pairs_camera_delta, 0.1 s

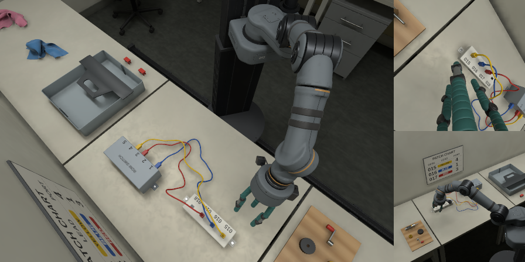R 166 260 735, -21 68 71, -65 45 -62, 60. Base. Camera 899, -2 -48 -88

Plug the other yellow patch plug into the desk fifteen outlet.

position x=+25 y=-28 z=-18 rotation rx=+0.7 ry=+0.0 rz=+0.2 | base forward=+0 left=+0 turn_left=+0.0
